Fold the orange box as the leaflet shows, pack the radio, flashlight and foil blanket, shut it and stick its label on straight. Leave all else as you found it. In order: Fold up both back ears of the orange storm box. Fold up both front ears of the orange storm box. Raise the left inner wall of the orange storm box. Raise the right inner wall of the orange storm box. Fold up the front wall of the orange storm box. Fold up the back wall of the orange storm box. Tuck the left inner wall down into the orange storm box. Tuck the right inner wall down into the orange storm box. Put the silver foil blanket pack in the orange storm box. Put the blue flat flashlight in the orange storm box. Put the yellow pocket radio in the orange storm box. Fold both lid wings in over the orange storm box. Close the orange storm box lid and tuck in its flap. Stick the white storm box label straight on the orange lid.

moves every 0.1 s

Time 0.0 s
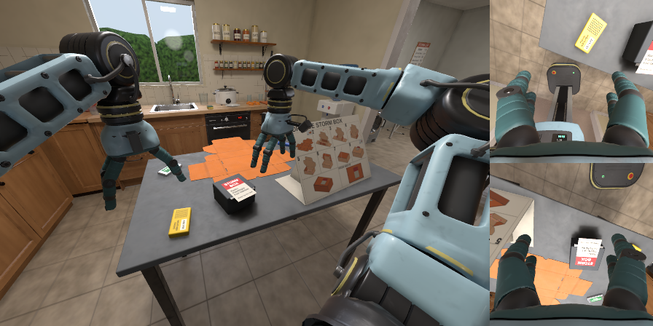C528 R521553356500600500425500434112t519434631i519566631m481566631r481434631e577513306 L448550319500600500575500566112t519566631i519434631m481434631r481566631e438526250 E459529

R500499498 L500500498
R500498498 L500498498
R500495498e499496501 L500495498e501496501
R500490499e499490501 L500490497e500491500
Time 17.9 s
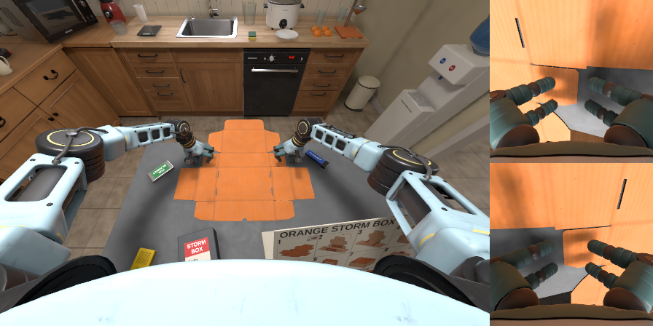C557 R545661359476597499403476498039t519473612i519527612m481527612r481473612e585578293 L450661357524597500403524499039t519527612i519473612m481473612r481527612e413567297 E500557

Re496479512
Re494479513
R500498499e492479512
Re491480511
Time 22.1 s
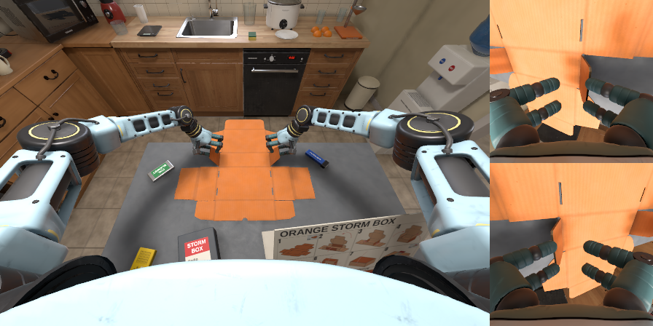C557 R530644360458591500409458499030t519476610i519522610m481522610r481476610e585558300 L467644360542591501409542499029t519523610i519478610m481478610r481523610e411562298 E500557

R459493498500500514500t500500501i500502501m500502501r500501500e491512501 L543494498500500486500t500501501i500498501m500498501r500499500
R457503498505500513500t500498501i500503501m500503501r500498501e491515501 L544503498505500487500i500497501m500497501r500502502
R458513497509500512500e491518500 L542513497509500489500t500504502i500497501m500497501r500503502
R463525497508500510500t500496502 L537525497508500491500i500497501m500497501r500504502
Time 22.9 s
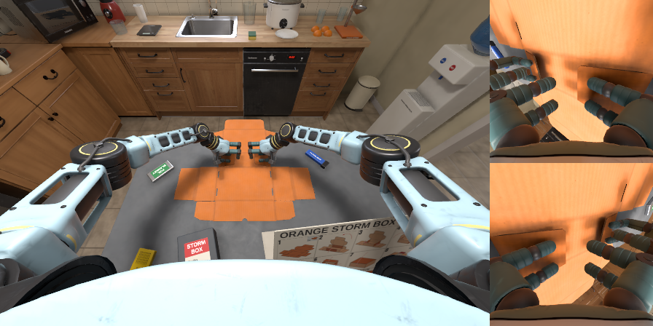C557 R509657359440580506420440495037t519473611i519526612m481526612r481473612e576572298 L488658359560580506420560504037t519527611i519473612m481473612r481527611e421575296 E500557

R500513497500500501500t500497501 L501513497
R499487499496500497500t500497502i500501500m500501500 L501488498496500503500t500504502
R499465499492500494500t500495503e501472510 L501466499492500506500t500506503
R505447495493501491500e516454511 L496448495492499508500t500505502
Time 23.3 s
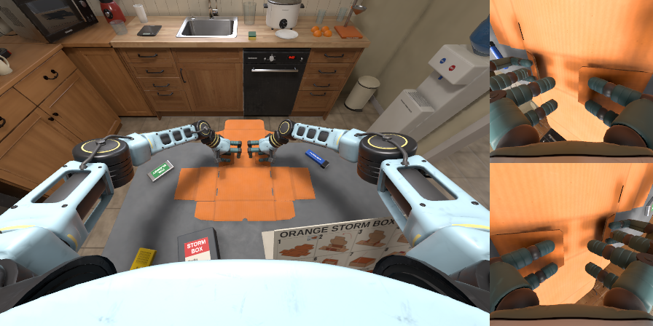C557 R509653359443582502418443498039t519472612i519527612m481527612r481473612e575572299 L488653359557582503418557501039t519528612i519473612m481473612r481527612e423574297 E500557

R513444484495501490500e527446506 L488444484495499510500t500503501
R520459467498500490500t500499500e535452498 L480459467498500510500t500501500
R525478455499500491500t500501499e535460492 L475478455499500509500t500499499
R527494448499500492500 L473493448499500508500
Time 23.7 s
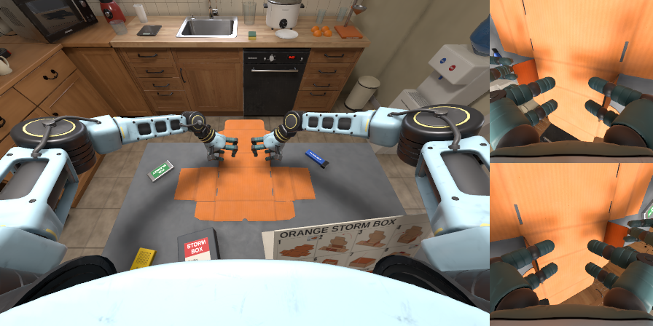C557 R515641351451587501413451499040t519472613i519528612m481528612r481472612e585555300 L483641351549587501413549499040t519529613i519473612m481473612r481527612e411560297 E500557

R528501447499500493500 L472500446499500507500t500499499
R528504446499500493500e534487481 L472503446499501507500
R529506446499499493500e536496477 L471506446499501507500
R529510446499499493500e536506474 L471509446499500507500
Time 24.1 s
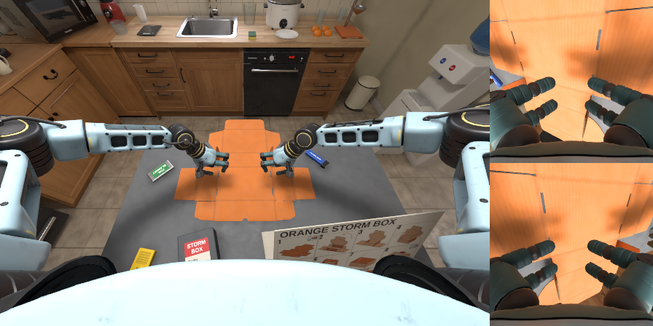C557 R526642332460591501409460499039t519472612i519528612m481528612r481472612e597549294 L472642332540591501409540500039t519528612i519473612m481473612r481527612e399553291 E500557

R530514448499500493500e533511473 L471513447499500507500
R530517449499500493500e531515471 L471516448499500506500e474501476
R530519451500500493500e529517470 L471519449499500507500e474513471
R529521451500500493500e526516470 L471521449499500507500e475520468
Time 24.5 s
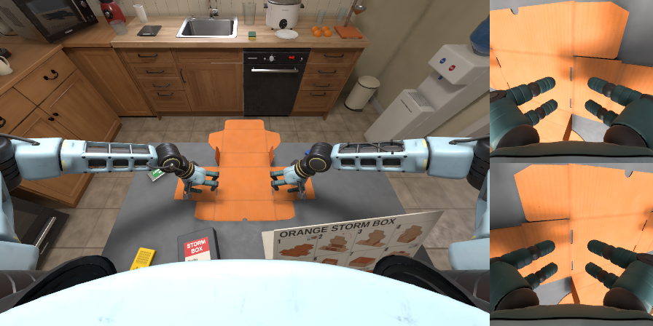C557 R536648315467594500406467499039t519472612i519528612m481528612r481472612e608553284 L462648315533594501406533499039t519528612i519473612m481473612r481527612e390553283 E500557

R528522452500500493500e523517470 L472522451499500507500e478519468
R525528458500500493500e514517478 L475528458500501507500e485521474
R520534466500500493500 L480533466500501507500e493522483
R513527479 L488527479
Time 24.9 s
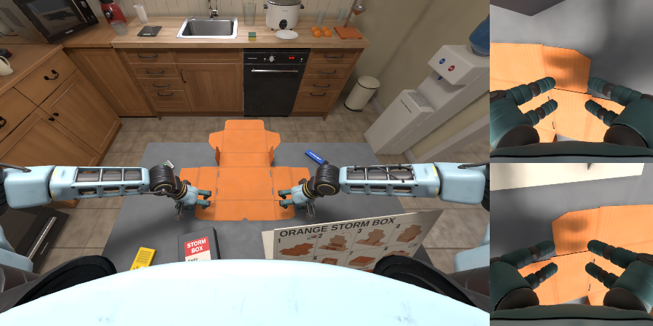C557 R544658303474597501403474500039t519472612i519528612m481528612r481472612e614559277 L454658302526597500403526500039t519528612i519473612m481473612r481527612e384561274 E500557

R506515490
L498505497
R500501498
hold
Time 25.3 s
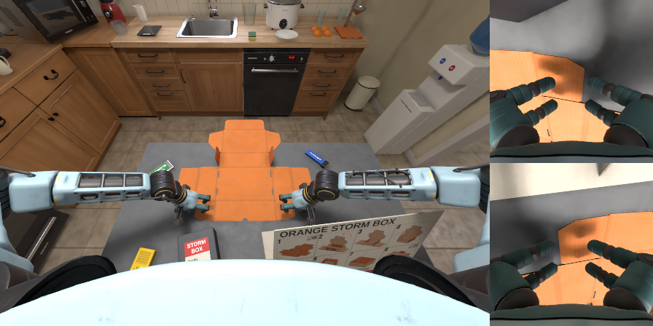C557 R545660301475597501403475500039t519472612i519528612m481528612r481472612e614560276 L453660300525597500403525500039t519528612i519473612m481473612r481527612e384563273 E500557

hold
R501504499 L501504498
R502509498 L502509498
R502510498 L502510498
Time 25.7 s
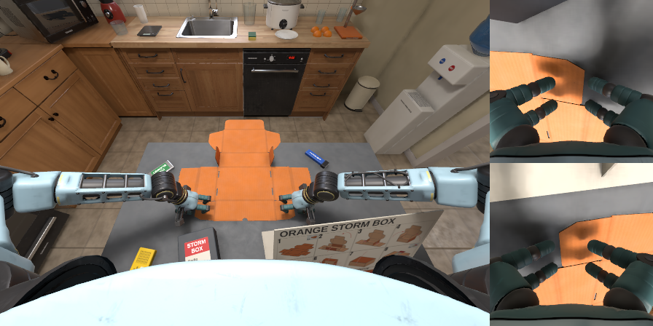C557 R545662301475597500403475499039t519472612i519528612m481528612r481472612e614561276 L454662300525597500403525500039t519528612i519473612m481473612r481527612e384563273 E500557

R500508499 L502508499
R496504499 L505504499e503508501
R491501499 L509502499e504510501
R488501499 L511501499e505509503
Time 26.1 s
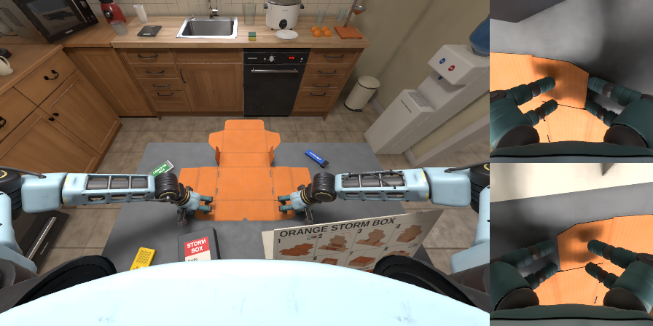C557 R544664301476597501403476500039t518473611i519528612m481528612r481473612e613562277 L456663300524597500403524500038t519527611i519473612m481473612r481527611e385566274 E500557

R487500499 L512500499
R491496499 L509496499r500501501
R493491499 L507491499
R494486499 L507487499
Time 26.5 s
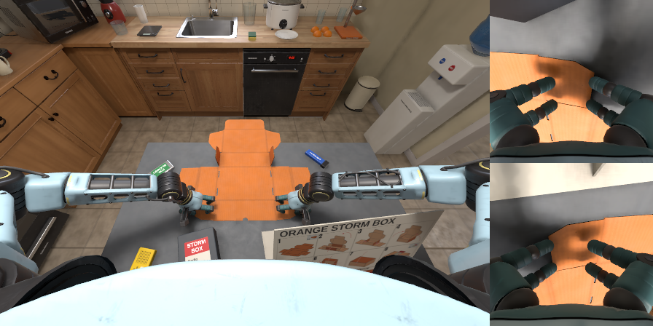C557 R542662301476597500403476499041t519471613i519528612m481528612r481471613e612562279 L457662300524597500403524499040t519529613i519473612m481473612r481529613e386566275 E500557

R494481499 L507481499
R491476499500500504500r500502498 L509477498500500496500r500498498
R488473499500500507500t500503498r500503498 L512473498500500493500t500497498r500497498
R483471499500500511500t500503497r500503497 L518471499500500489500t500497497r500497497
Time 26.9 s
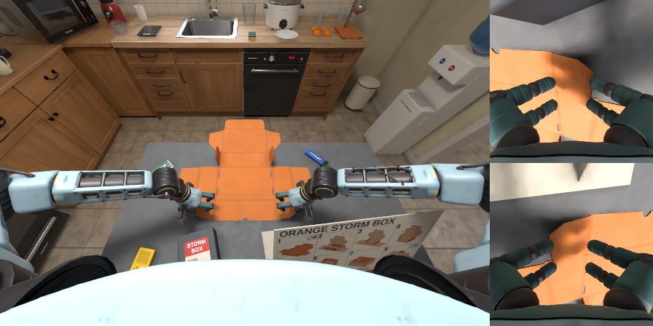C557 R541655301474597500403474499041t519471613i519528612m481528612r481471613e614560276 L458655300526596501404526499041t519529613i519473612m481473612r481530614e384564273 E500557

R477471499500500514500 L523470499500500486500
R470474499500500515500t500503497 L530473499500500485500t500497497r500497497
R465478499500500516500r500501499 L536479499500500484500e502499504
R461486499500501515500 L540486499500500485500e507502511
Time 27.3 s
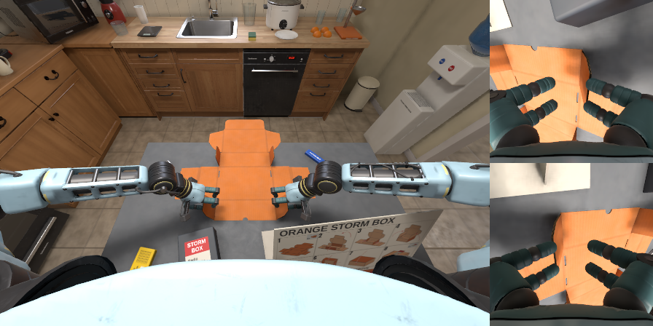C557 R531645301458591500409458499036t519475609i519528612m481528612r481475609e616558275 L468645301542591501409542499036t519525609i519473612m481473612r481525609e382562272 E500557

R458493499500501515500t500499502r500498502 L542493499499500486500t500502502r500501502
R457503499500500513500t500498503 L543503500495500487500t500503503r500503503
R458513500500500512500t500496503r500496503e480517521 L542514501491500488500t500504504r500504504
R463525500500500510500t500495504r500494504e477521521 L537526500492500490500t500505504
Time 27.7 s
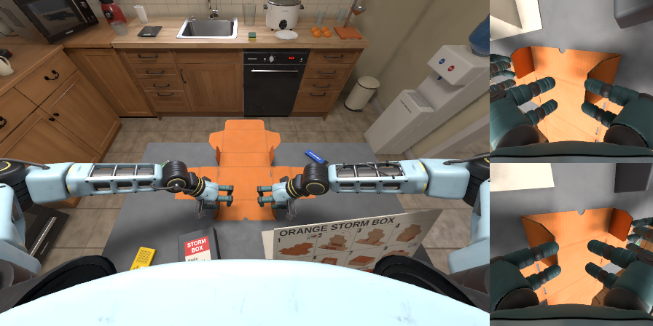C557 R516645301446584500416446499035t519476609i519528612m481528612r481477609e611561281 L483645301554584496416554496036t519524610i519473612m481473612r481522609e388565279 E500557

R471535500500500508500t500493505r500493505 L530535500495500492500t500507504r500508505
R481538499501500507500t500495503r500497502 L520537500498499493500t500502501r500506504
R490537497501500505500 L510536498500499495500r500505502
R496526497r500501499 L503526497t500499499
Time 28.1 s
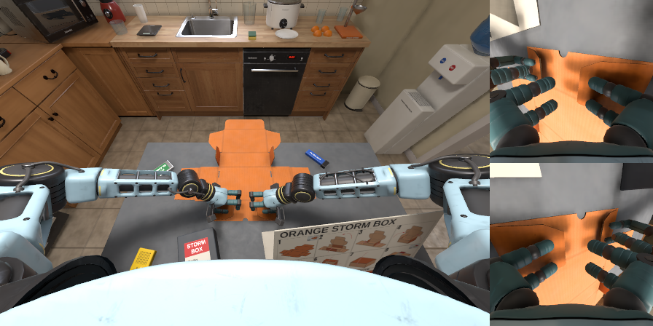C557 R510657300440580499420440499040t519471613i519528612m481528612r481472613e604569284 L489657301560580493420560494040t519528613i519473612m481473612r481527612e394573281 E500557

R499514498t500499500 L500515497
Lr500505503
hold
Rr500498501 Lr500508506
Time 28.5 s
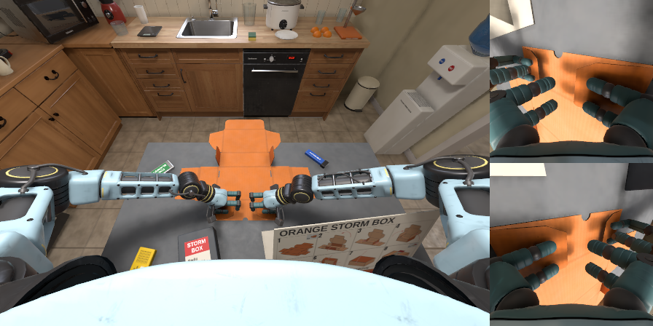C557 R510659301440580500420440499037t519475610i519528612m481528612r481475610e603570285 L489659302560580494420560494037t519526611i519473612m481473612r481524609e395575282 E500557

Rt500495503r500497502 Lr500509506
R499505499t500494504 Lt500503502r500511507
R499506499r500496503 L502506498
R499496499500501500500 L502495498502501500500t500504502r500513507
R498476499500501497500t500493504r500495503 L502476497506501503500r500513508
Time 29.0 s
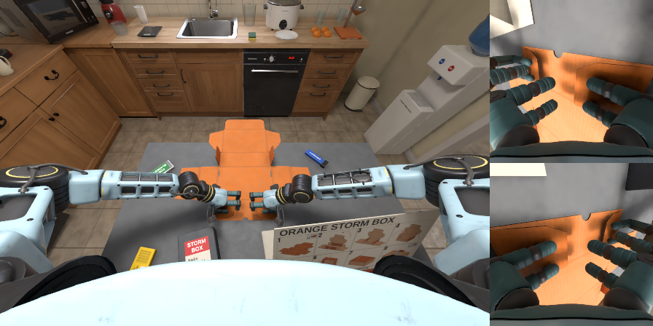C557 R510659301441581500419441499037t519474611i519528612m481528612r481474611e603570286 L489658302559580495420559495038t519526611i519473612m481473612r481524610e395575282 E500557

R501456502500501494500t500493504 L499456501507501506500t500504502r500513507e489478500
R507443509501500491500r500499500 L493443508506500509500t500501500r500509504e488469502
R512448517503492489500t499483511i500514515m500514515r500487514 L482450517503500510500t500499499r500505501e489467502
R511461526507477488500t499481516i500521519m500521519r500481518 L471468528501500509500r500498498
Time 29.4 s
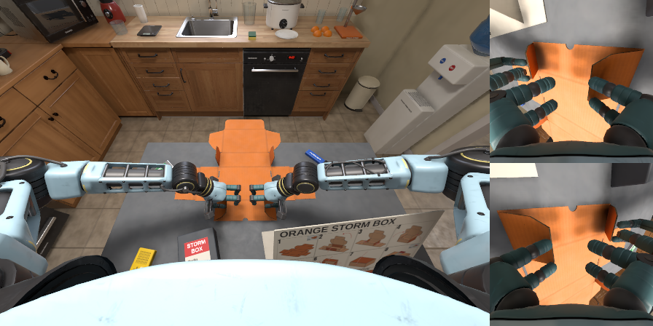C557 R512643303448586500414448498048t518465617i519530615m481530615r481469615e606562285 L486643303552585500415552499039t519528612i519473612m481473612r481535617e391566282 E500557

R508474534510464488500t500488514 L463485536500500508500r500494495
R505480538511456488500r500490508 L458494541500500507500r500494495
R504483538512454487500t501500502 L455499539500500507500
R504484537512453487500 L452503534500500507500r500498498
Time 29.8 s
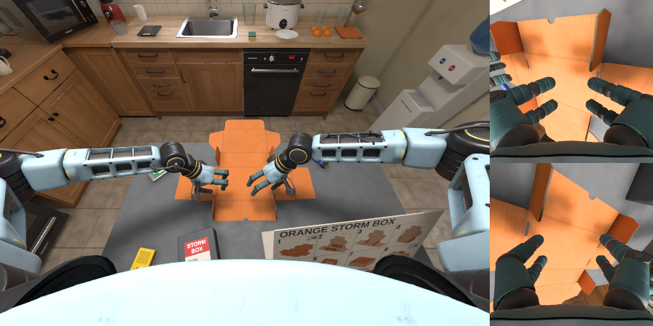C557 R515637314461592492417461460079t518453631i519548630m481548630r481452631e600555292 L475640314545589500411545499039t519527612i519473612m481473612r481529613e388561280 E500557

R504490534513453487500e467487523 L450508526500500507500
R504500532513453487500 L447513519500500507500e492496491
R503514527513453487500 L445517515500500507500
R501526518513454487500 L445519513501500507500
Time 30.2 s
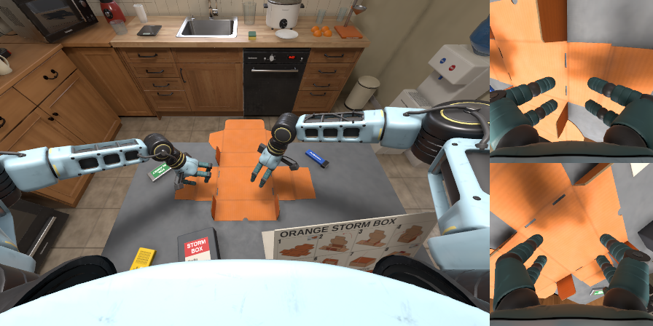C557 R517635325481598490447481417081t519452631i519549631m481549631r481452631e589551299 L458643323538592500408538499039t519527612i519473612m481473612r481527612e385559276 E500557

R500535510512457488500 L445520511501500507500
R499539504511463489500 L445521510500500508500
R500541500508472492500 L451526508500500508500
R500541499 L460535506500500508500
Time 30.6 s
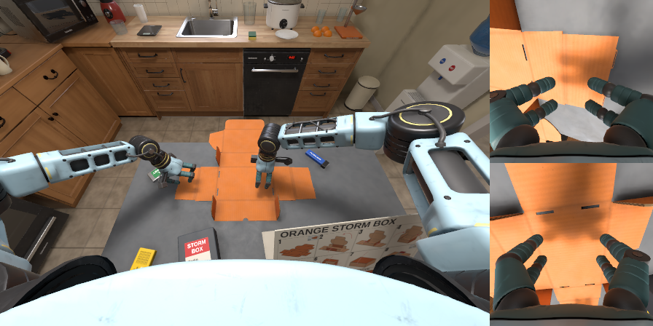C557 R517648330499600498494498400081t519452631i519549631m481549631r481452631e579556302 L437651328530595500405530499039t519527612i519473612m481473612r481527612e384560273 E500557

R501536498 L473534504
R501529498 L486523502500500504500
R501521499
R501517499501500500500e492509500 L500502499
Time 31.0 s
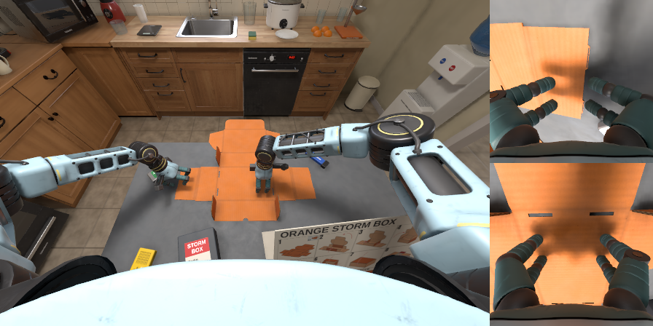C557 R517659330500600499500499400081t519452631i519549631m481549631r481452631e576562302 L430660329525597500403525499039t519527612i519473612m481473612r481527612e385563274 E500557

R501512498e494505500
R501508498r500499500
hold
hold
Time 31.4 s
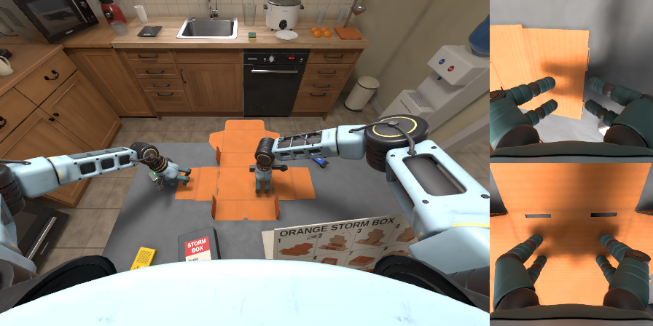C557 R517660331500600500500500400080t519451631i519548631m481548631r481451631e575563303 L430661330525597500403525499039t519527612i519473612m481473612r481527612e385564275 E500557

Ri500501501m500501501
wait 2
Rt500499500
hold
L500500501
hold
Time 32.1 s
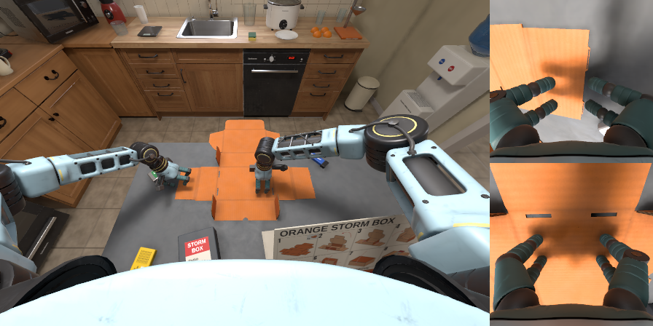C557 R517660331500600500500500400080t519452631i519548631m481548631r481452631e574563303 L430661330525597500403525499039t519527612i519473612m481473612r481527612e385564275 E500557

hold
hold
Rm500501501 L501504500
L502509500
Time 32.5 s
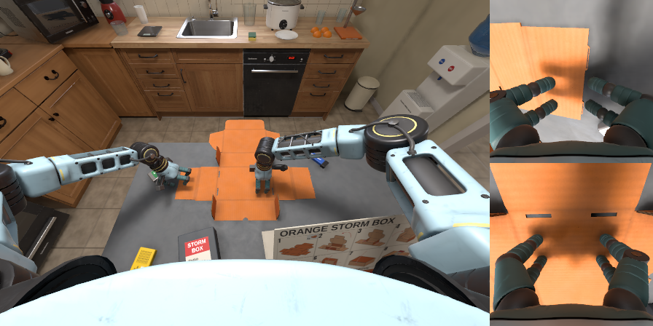C557 R517660331500600500500500400080t519452631i519548631m481548631r481452631e574563303 L430662330525597500403525499039t519527612i519473612m481473612r481527612e386564276 E500557

Ri500501501r500498501 L502510500
Rr500498500 L502508500
L505504501
Ri500501500r500498500 L509502500
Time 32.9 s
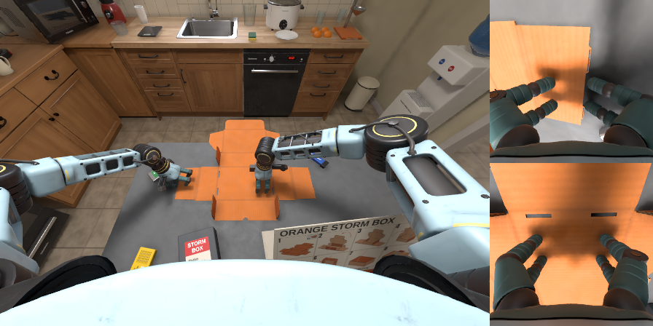C557 R517660331500600499500499400081t519451631i519548632m481548632r481452631e574563303 L431664330524597500403524499038t519527611i519473612m481473612r481527611e387565277 E500557

L513501500r500501501
Rm500502500 L514501500t500501501
L511501500
Ri500502500 Lr500501501
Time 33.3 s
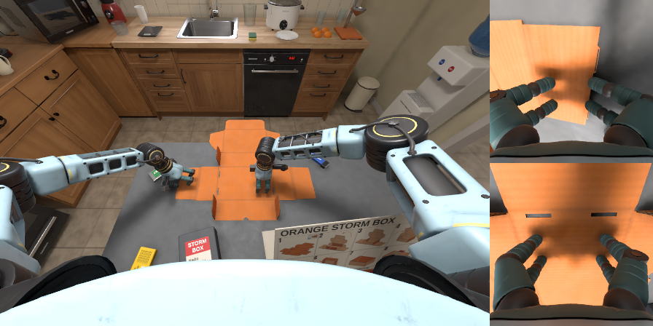C557 R517660331500600500500500400081t519451631i519548631m481548631r481451631e575563303 L433663331524597500403524499039t519528612i519473612m481473612r481528612e388566278 E500557

Rm500502500 L508500500
Rt500501501 L508496500
L508490500
L509483500r500499499
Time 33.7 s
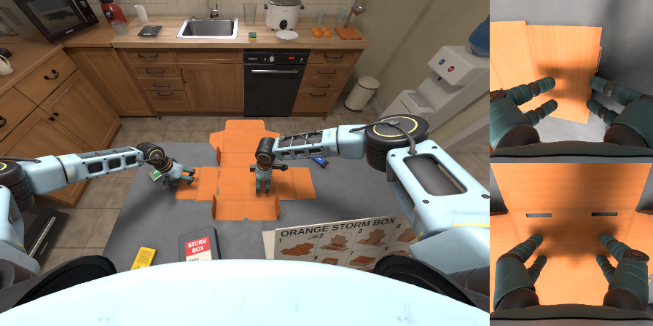C557 R518660331500600500501500400082t519451631i519549631m481549631r481451631e575563303 L434662330524597500403524499041t519530614i519473612m481473612r481530614e388565277 E500557

Ri500501500 L512476500500500496500
Rt499500500m500501500 L515471499500500493500t500497497r500497497
L519469500501500490500
R501508498i500499500m500499500r500501500 L522470500500500489500t500496497r500496497
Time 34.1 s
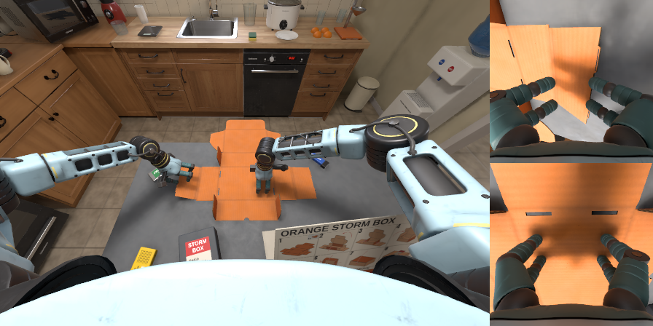C557 R518660331500600500500500400083t519451631i519550631m481550631r481450631e575563303 L437652330530595500405530499040t519528612i519473612m481473612r481528612e385562275 E500557

Rt500505500i500492501m500492501r500508501 L526474500500501489500t500497497
Rt500509501i500486501m500485501r500515501 L528477500500501489500r500498498
Rt500510501i500484501m500483501r500517501 L528483500500500489500
Rt500508500i500487500m500487500r500514500 L525488500500500490500e501500502
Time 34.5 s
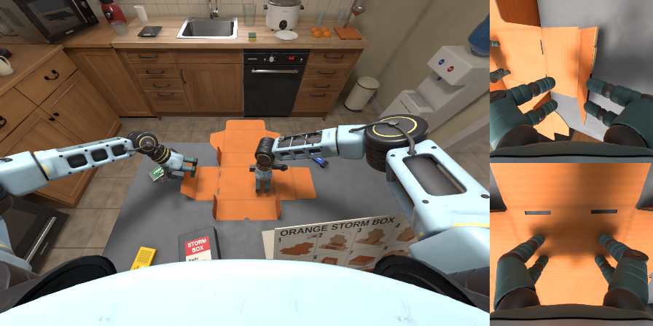C557 R517660331500600500500500400074t519455632i519546631m481545631r481456632e575563304 L444644331541591501409541499036t519525609i519473612m481473612r481525609e384561274 E500557

Rt500504500i500492500m500493500r500507500 L518493500t500501501r500501501e501499502
Rt500501500i500496500m500497500r500502500 L508497500t500502502r500502502e500498501
Rt500499500i500499500m500499500r500500501 L489500500
Rt500498500m500501500r500499500 L471503500t500502502r500502502
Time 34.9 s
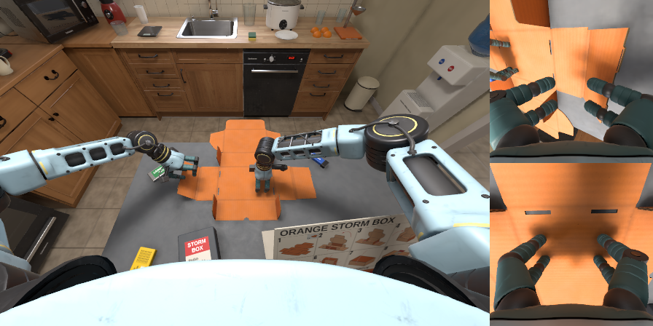C557 R517660331500600500500500400072t519456631i519545631m481544631r481457631e575563304 L446643331545589500411545499038t519526611i519473612m481473612r481526611e383560274 E500557

Rt500497500i500501501r500498500 L461512500500500499500r500502502
Rm500502501r500497500 L461521500r500501501
Ri500502501 L473520500
Rt500497500m500503500 L486512500
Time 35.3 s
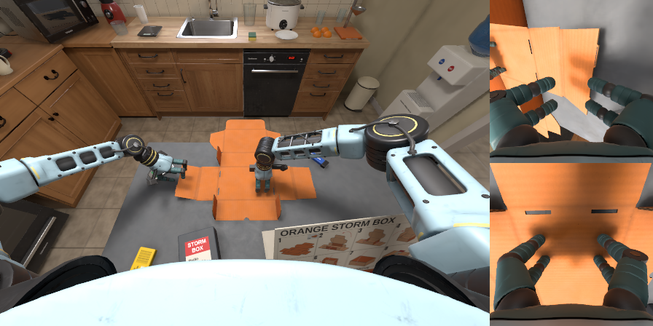C557 R517660331500600500500500400074t519455631i519545631m481544631r481457631e575563303 L434648330546589500411546499039t519527612i519473612m481473612r481528612e382561270 E500557

Ri500502500m500503500r500496500
Rt500497500
hold
hold
L499512500500500499500
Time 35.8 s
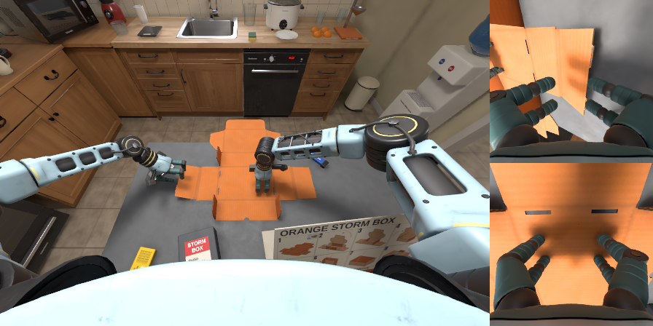C557 R517660331500600500500500400075t519454631i519545631m481544631r481457631e575563303 L432649330546589500411546499039t519527612i519473612m481473612r481528612e381561270 E500557

L497525499500499498500t500497498i500503498m500503498r500497498
L498535499500499496500
Ri500503500 L501535499500499496500t500497498i500503498m500503498r500497498
L512525500500500496500t500497498i500503498m500503498r500497498
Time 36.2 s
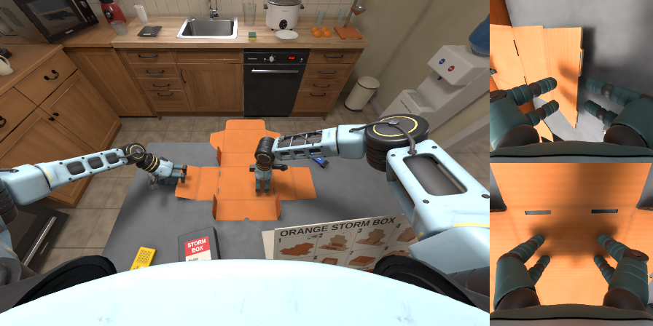C557 R517660331500600500500500400075t519454631i519545631m481544631r481457631e575563303 L432657330548587500413548499034t519525610i519475610m481475610r481526611e384566272 E500557

L522512500501500497500t500497499i500503499m500503499r500497499
L525497500501500497500t500495499i500504499m500504499r500497499
L521486500500500497500t500495500i500505500m500505500r500495500
L516481500500500496500t500495500i500505500m500505500r500495500
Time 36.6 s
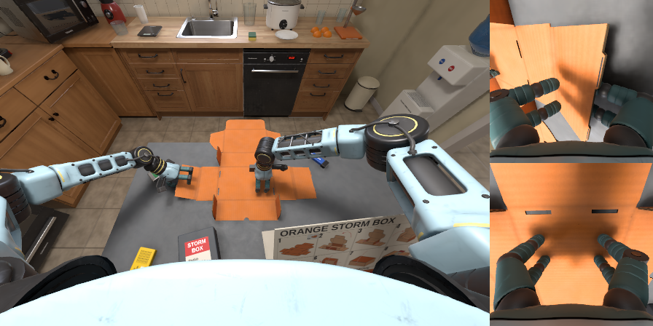C557 R517660331500600500500500400075t519454631i519545631m481544631r481457631e575563303 L438660330552585501415552499027t519521609i519478609m481478609r481523609e385568273 E500557

L513480500500500495500t500495500i500505500m500505500r500495500
L511483500t500501500i500505500m500505500r500495500
L511485500t500502500i500505500m500505500r500495500
L510488500500500502500i500505500m500505500r500495500
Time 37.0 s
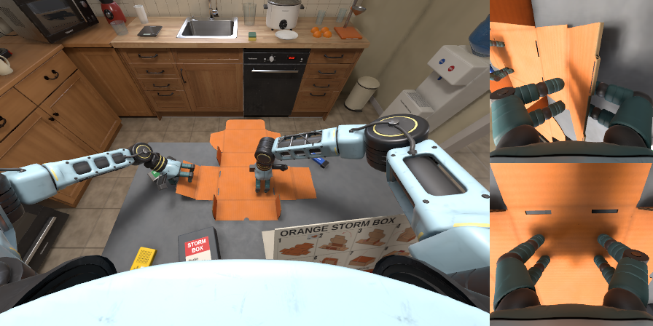C557 R517660331500600500500500400075t519454631i519545631m481544631r481457631e575563303 L442654330556583501417556499018t519518609i519484609m481484609r481517609e384566272 E500557

L509491500500500505500i500505500m500505500r500500499
L507493500500500508500i500505500m500505500
L505494501500500509500i500505500m500505500
L505493501500500508500i500505500m500505500
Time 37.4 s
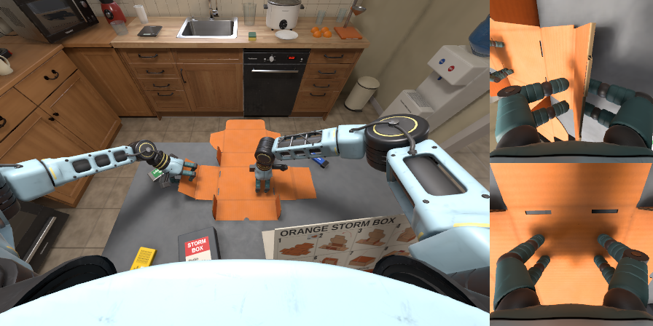C557 R517660331500600500500500400075t519454631i519545631m481544631r481457631e575563303 L444651330551586501414551499014t519519609i519489609m481489609r481517609e384564273 E500557

L505490501500500508500i500505500m500505500
L510484500499500509500i500500499m500500499
L515478500499500512500t500497498i500502497m500502497r500495497e506484514
L522473500499500516500t500494497i500505495m500505495r500491495
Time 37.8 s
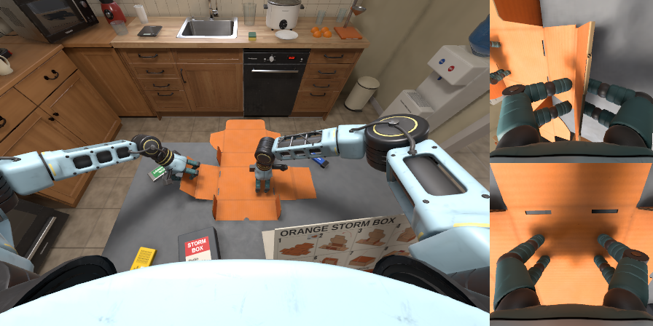C557 R517660331500600500500500400075t519454631i519545631m481544631r481457631e575563303 L447646330540591501409540498010t519519609i519493608m481493608r481518609e385560276 E500557

L526472500500500519500t500493496i500507494m500507494r500489493
L531474501500500521500t500496498i500506496m500506496r500492495
L533477501500500523500t500496499i500505498m500506498r500493497
L535482501500500524500m500505498
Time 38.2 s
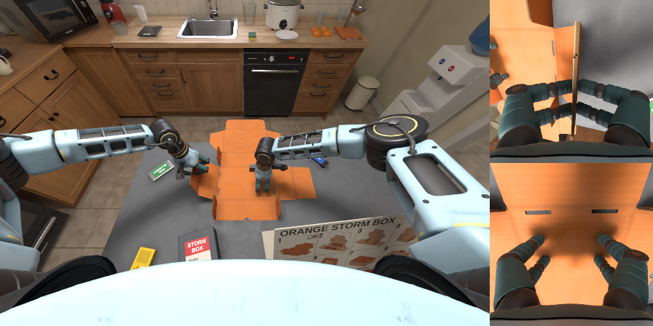C557 R517660331500600500500500400075t519454631i519545631m481544631r481457631e575563303 L456638330518598500402518498000t519513606i519498605m481497605r481512607e391555285 E500557

L536486501500501524500r500493496
L534490501500500522500
L530493501500500520500m500505496
L521496501500500513500i500505496
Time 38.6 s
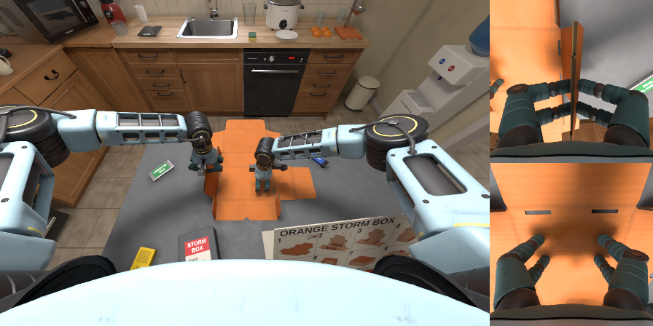C557 R517660331500600500500500400075t519454631i519545631m481544631r481457631e574563303 L466634330492600500400492498000t519513607i519498606m481498606r481512607e407552298 E500557

hold
hold
hold
hold
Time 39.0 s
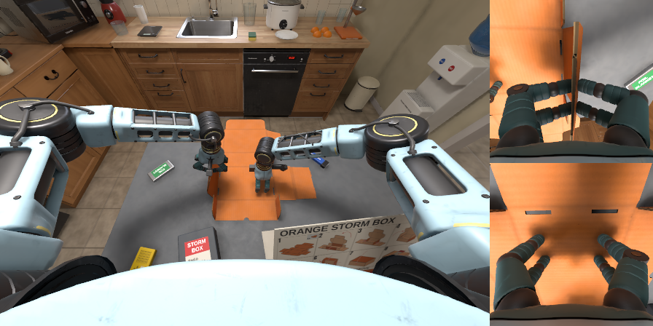C557 R517660331500600500500500400075t519454631i519545631m481544631r481457631e574563303 L468634330486599501401486498000t519513607i519498606m481498606r481512607e412551300 E500557

hold
L499500500499500499500t500498499i500503498m500504497r500494497
L492501500499500492500t500499500i500501499m500501499r500498499
L483501500499500485500t500501500i500499500m500499500r500501500
L473497500500500479500t500503500i500497500m500497500r500503500
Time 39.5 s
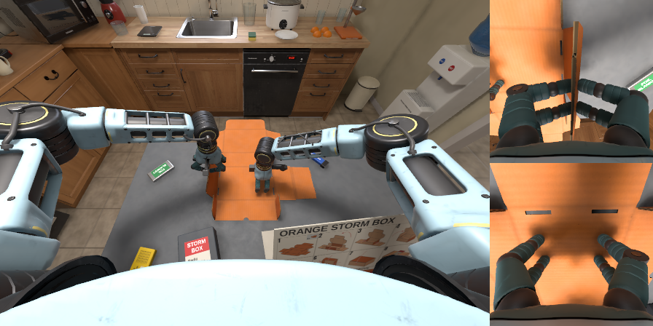C557 R516660331500600500500500400075t519454631i519545631m481544631r481457631e574563303 L466634330493600500400493498000t519513607i519497606m481497607r481513608e406552297 E500557

L467492500500500477500t500505500i500495500m500495500r500505500
L466481500500500480500t500515505i500477503m500476503r500515504
L471471500500503484500t500507502i500486502m500486502r500507501
L495466500501516492500t500513508i500481505m500482505r500513506
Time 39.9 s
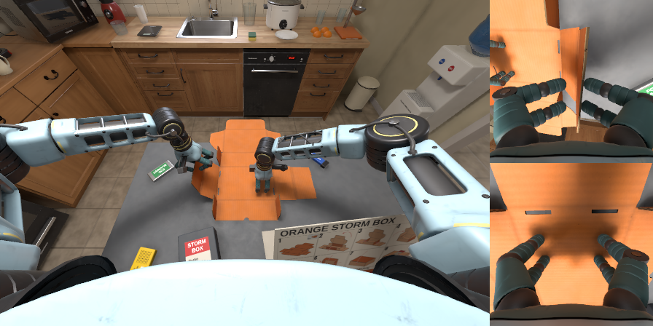C557 R517660331500600500500500400075t519454631i519545631m481544631r481457631e575563303 L457630330515599500401515498020t519523610i519486608m481486609r481521610e390552284 E500557

R502504499 L522467501503531499500t500517516i500476518m500477518r500521519e509487510
R502484499 L544476501504541503500t500523520i500472522m500472522r500522520e529489530
R505463497t500505500i500496501m500496500r500503500 L555486502504546505500t500515514m500478517r500516515e541492537
R517458490500505501500t500510499i500487500m500488499r500511499 L558501500505547505500i500487508m500487508r500510506e548498538
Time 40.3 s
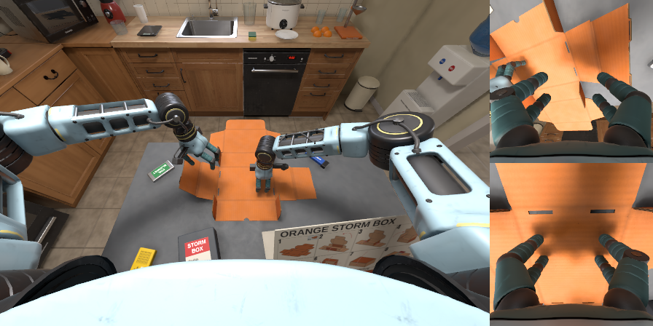C557 R517656330500600500500500400077t519453631i519547631m481546631r481454631e576560302 L466620330516599497409516539073t519546630i519456629m481456629r481544629e396548289 E500557

R531468480499511502500t500515499i500480499m500480498r500519498 L557512498505548505500t500503501m500495502
R541483479497523503500t500503494i500494489m500492487r500507488 L554523497506548505500
R546492485495535504500t500509483i500492481m500492482r500508482 L550531497506548505500t500502500
R548497494494543505500t500507483i500496483r500504484e543496476 L545539498506547504500
